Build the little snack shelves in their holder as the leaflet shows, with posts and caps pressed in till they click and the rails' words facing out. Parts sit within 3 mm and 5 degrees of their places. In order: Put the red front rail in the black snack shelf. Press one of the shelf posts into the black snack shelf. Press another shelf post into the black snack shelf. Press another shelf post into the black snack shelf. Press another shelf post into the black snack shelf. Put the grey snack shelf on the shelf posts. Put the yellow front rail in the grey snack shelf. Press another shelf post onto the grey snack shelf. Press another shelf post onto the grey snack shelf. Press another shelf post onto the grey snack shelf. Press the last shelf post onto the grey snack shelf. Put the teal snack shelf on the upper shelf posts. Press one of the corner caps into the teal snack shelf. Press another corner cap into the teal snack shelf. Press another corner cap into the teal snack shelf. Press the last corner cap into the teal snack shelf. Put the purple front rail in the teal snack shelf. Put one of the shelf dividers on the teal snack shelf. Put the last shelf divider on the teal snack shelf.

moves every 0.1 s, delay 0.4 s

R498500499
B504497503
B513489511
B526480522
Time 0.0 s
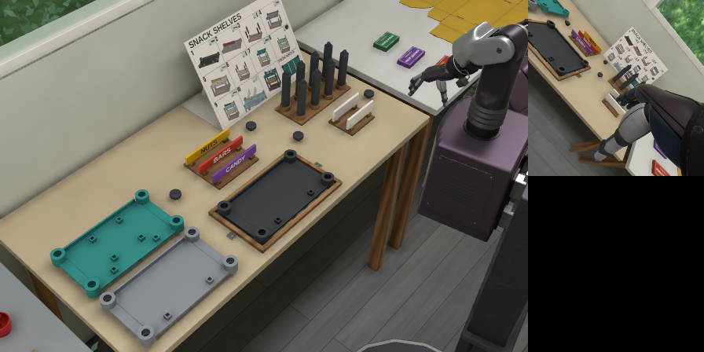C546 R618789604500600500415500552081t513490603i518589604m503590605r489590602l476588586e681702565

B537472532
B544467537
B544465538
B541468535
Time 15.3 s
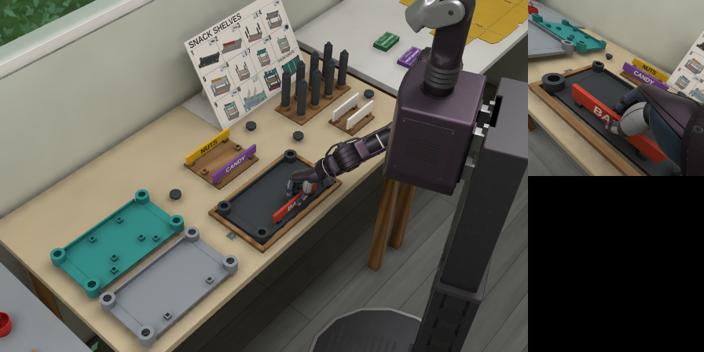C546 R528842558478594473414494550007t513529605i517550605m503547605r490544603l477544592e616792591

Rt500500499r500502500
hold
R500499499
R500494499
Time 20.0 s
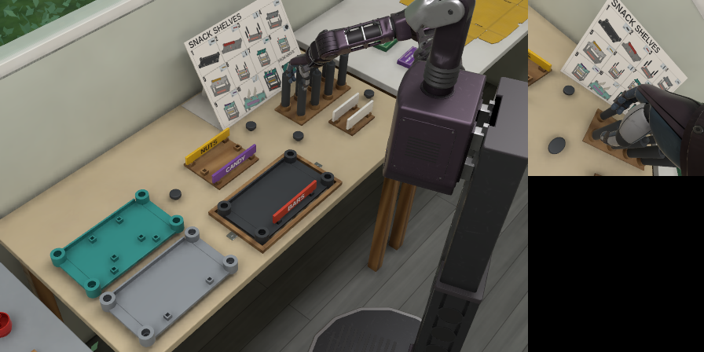C546 R533805648500600499437501578040t513513604i520566605m505566605r492534556l482533550e613741626

hold
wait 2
R500500498
hold
hold
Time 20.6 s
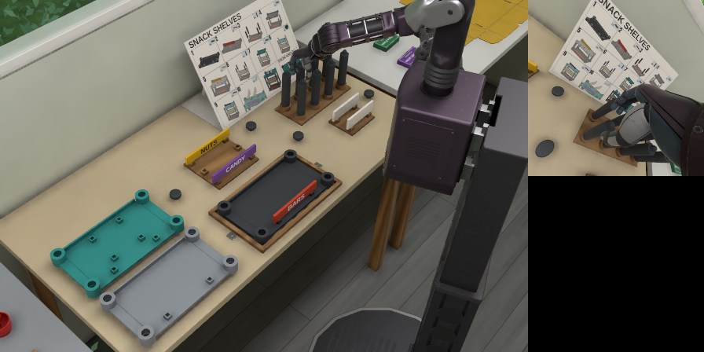C546 R534804650500600500439500579040t513513604i520566605m505566605r492534556l482533550e613741626

R502500503
R503502508
R505505513
R505507513
R504507510
R502506505
R501504501
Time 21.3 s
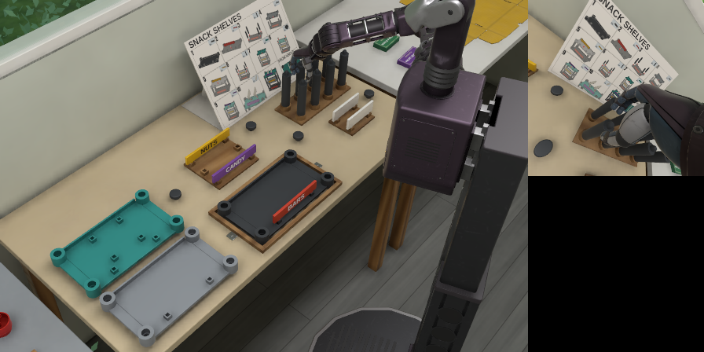C546 R535805652500600500439500579040t513513604i520566605m505566605r492534556l482533550e614741626

R500502500
R500501499
hold
hold
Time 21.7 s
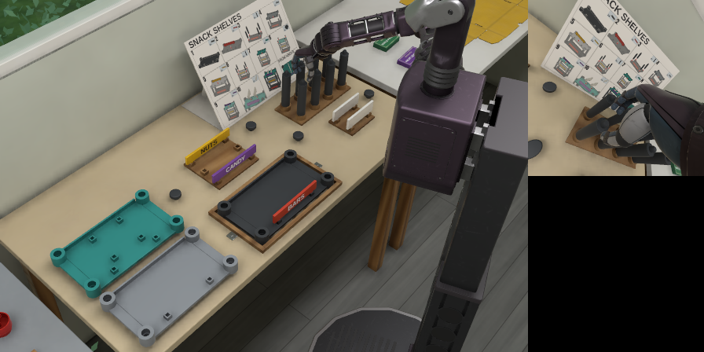C546 R536808656500600500439500579040t513513604i520566605m505566605r492534556l482533550e614741626

hold
R499506499
R499513499
R499523499
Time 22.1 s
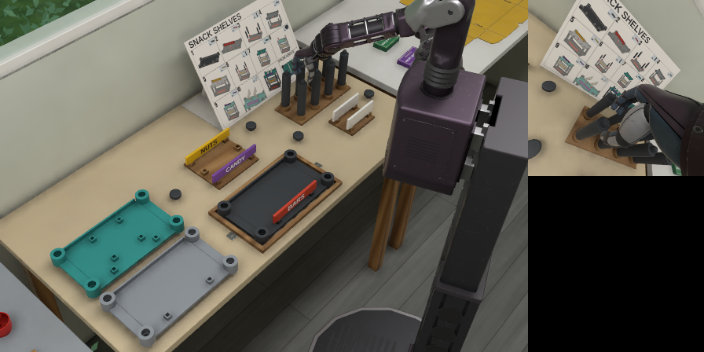C546 R536808656500600500439500579040t513513604i520566605m505566605r492534556l482533550e614741626

R500527499
R500526498
R500519498
R500511498
hold
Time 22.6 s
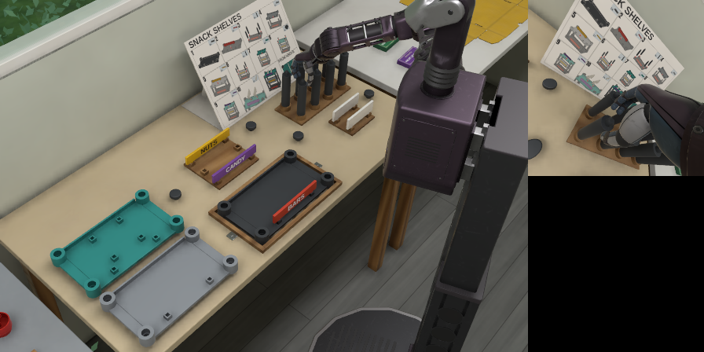C546 R536815656500600500439500579040t513513604i520566605m505566605r492534556l482533550e612745626

hold
Rt500506500i500494500m500494500
Rt500512500i500488500m500488500
Rt500512500i500488500m500488500
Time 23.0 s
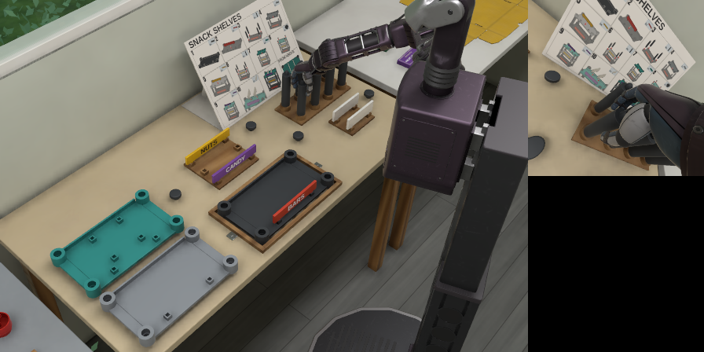C546 R536822656500600500439500579040t513513604i520566605m505566605r492534556l482533550e610748625

Ri500492500m500492500
Rt500504499i500499499m500499499r500500499
Rt501510496i499498498m500497497r500500498l501500498
R500499499t502515495i499496498m500495497r500500497
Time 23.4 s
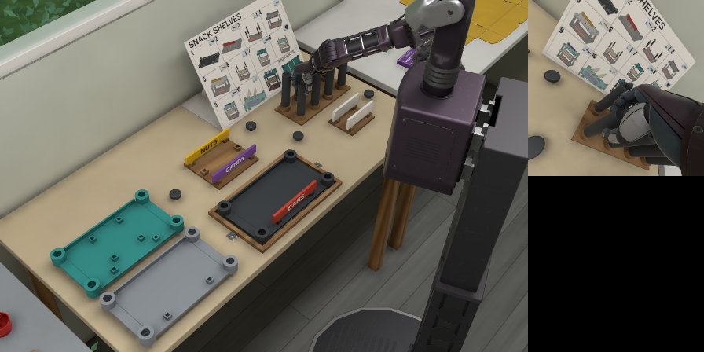C546 R536821656500600500439500579023t513521605i520557606m505557606r492534556l482533550e610748625

R500494499t501514496i499494498
R500489499i499492498m499492497r500500498l501500498
R500485499r500500498
R500485499r500500498l500500498
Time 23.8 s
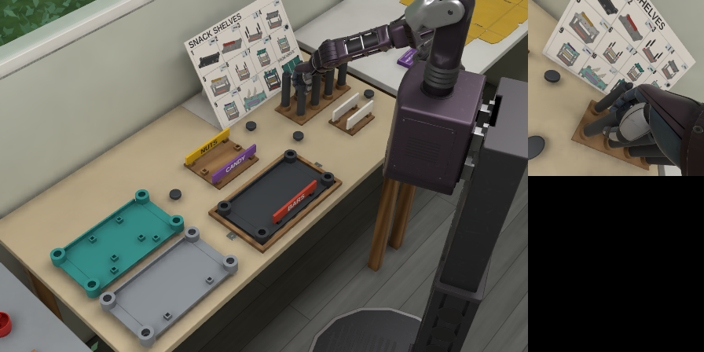C546 R536821656500600500439500579022t513522604i520557605m506557605r492534554l482533549e610748625

R500490499r500500498l500500498
hold
Rt501514496m500493498r500500498l500500498
hold
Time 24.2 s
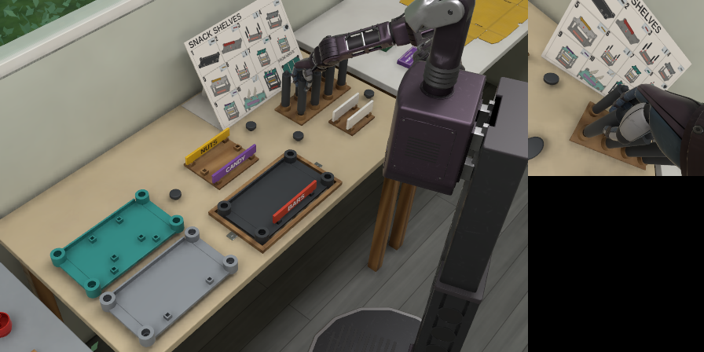C546 R536817656500600500439500579021t513522604i520556605m505557605r492534551l483533547e612746626

hold
R497497495500498500500r499501499l500501499
R494495489500495500500
R486494476500492500500
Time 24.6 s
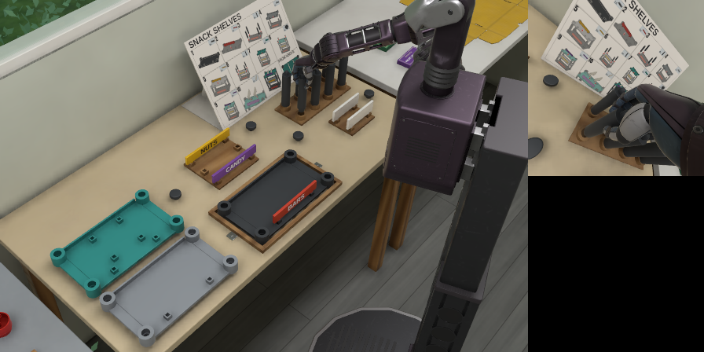C546 R536816656500600500439500579021t513522604i520556605m505557605r492534549l482533544e612745626

R480495464500490500500
R473495453500488500500t500514497r500501499l500501499
R471495449500487500500e484508499
R469496446500486500500
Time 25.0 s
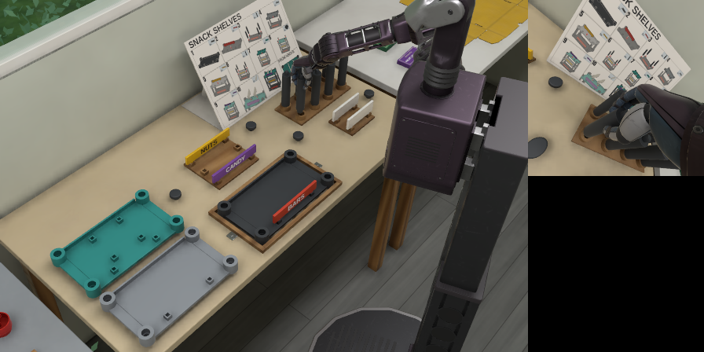C546 R534815652500600500434500575021t513522604i520556605m505557605r491534548l482534543e612745626

R470496446499486500500
R470497446499486500500
R470496446500486500500
R470496446500486500500
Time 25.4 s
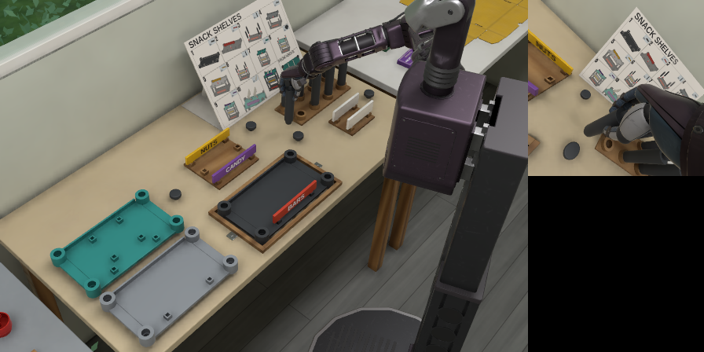C546 R523813633500600500422500563021t512522605i520556605m505557605r491535547l482535543e606749625

R470496445500485500500e469512492
R470496446499485500500
R471496446500485500500
R471496446500486500500
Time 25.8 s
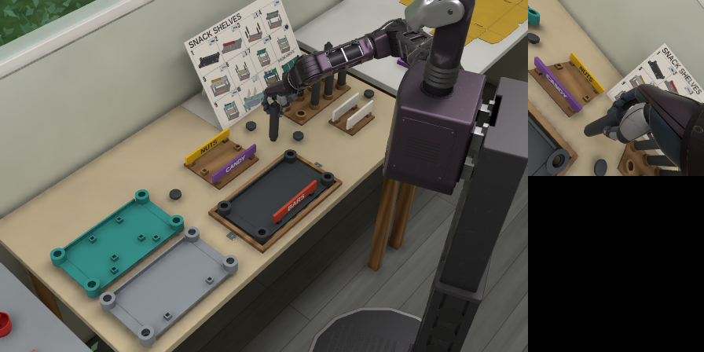C546 R511812612500600500412500547021t512522605i520556605m505557605r491535547l482535543e595755623

R471496445500486500500
R470497445499487500500
R471497445500487500500e461506477
R471498446500487501500e461504475
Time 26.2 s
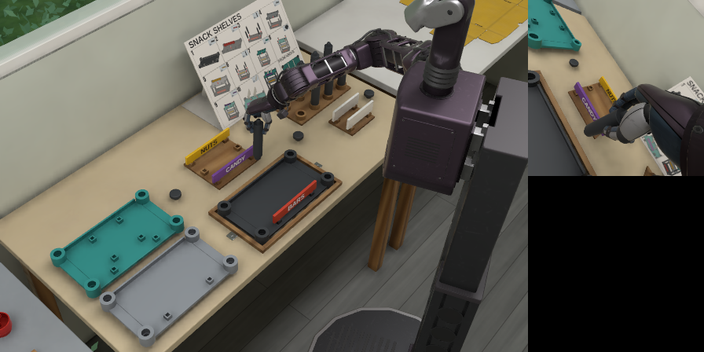C546 R499810592500600500404500529021t512522605i520556605m505557605r491535547l482535543e581760618

R472498447500487501500e462503473
R475500453499489500500
R480501461500491500500
R488503474500493500500
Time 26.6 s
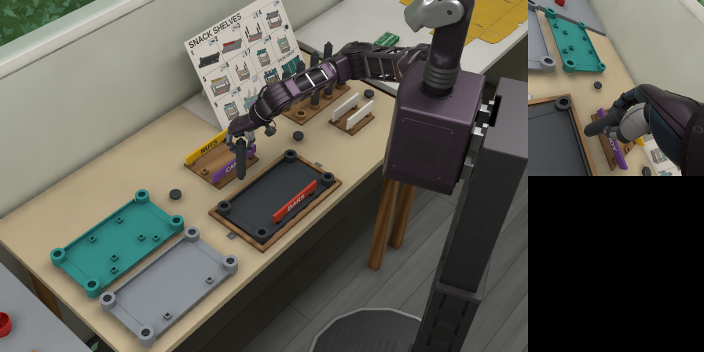C546 R487810571501600500401501511021t512522605i520556605m505557605r491535547l482535543e565763608

R494504486500494501500
R498504494
R500504498
Rt500514496i499494499m501493498r500501499
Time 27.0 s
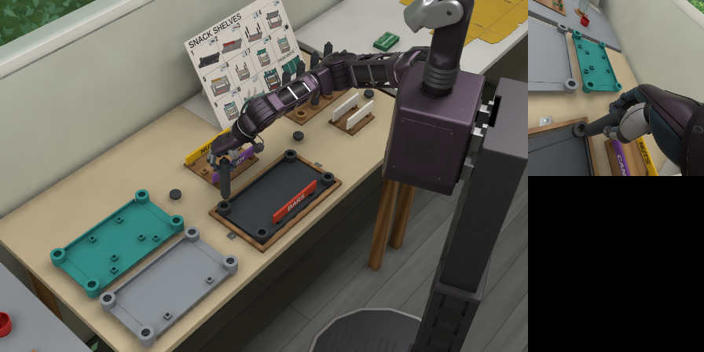C546 R479810555501600500400501498021t512522605i520556605m505557605r491535547l482535543e555765599

R501501499
hold
hold
hold
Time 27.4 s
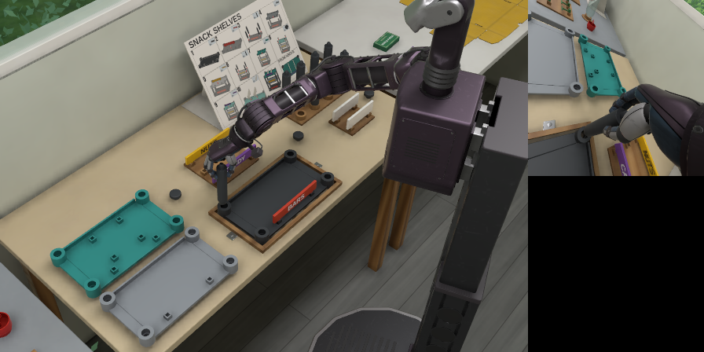C546 R478812554501600499400500495022t512522605i520556605m505557605r491535547l482535543e555765598

hold
hold
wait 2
R501502499
R502505499501500500500
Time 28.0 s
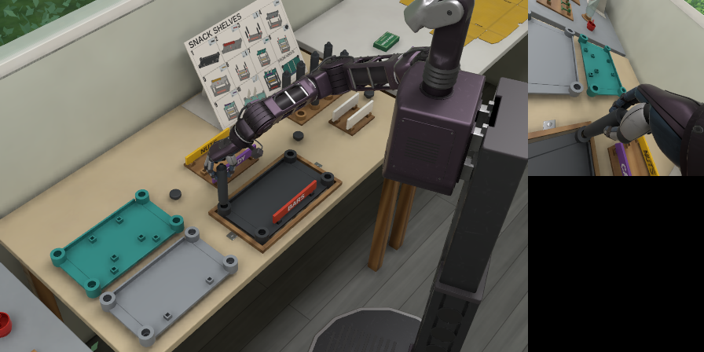C546 R479812554500600499400500495022t512522604i520556605m506557605r492536547l482535542e555765598

R502508498
R501508498
R501507498
R501505499
hold
R500501499t502514496m499492497
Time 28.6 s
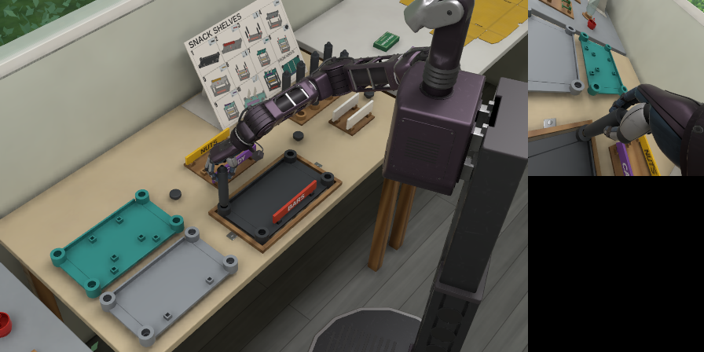C546 R479815554500600500400500495022t512522604i520556605m506557605r492536547l482535542e555767598

hold
hold
hold
R500502498t502521493i499489497m500489496r500500501
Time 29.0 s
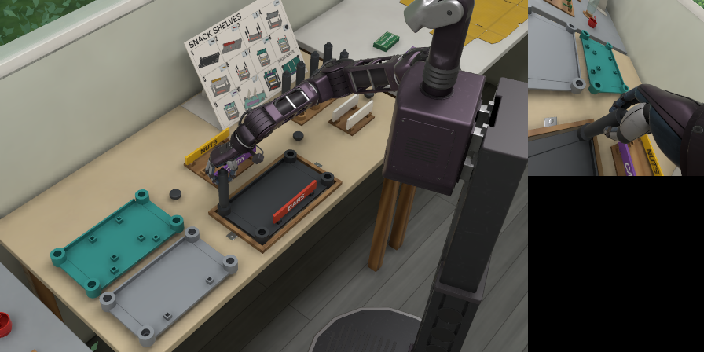C546 R479816554500600500400500495022t512522604i520556605m506557605r492536547l482535542e555767597

R500505498t503527489i499486495m500486494
R501509499t503528488m500485494
R501510499t503529488i498485495m499484493
R501510499r500500499
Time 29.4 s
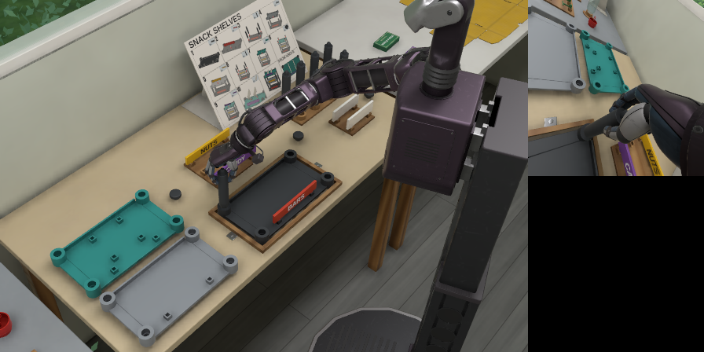C546 R479817554500600500400500495021t512523604i520556605m505557605r492536547l482535542e555768597

R501512499
hold
hold
R500504499
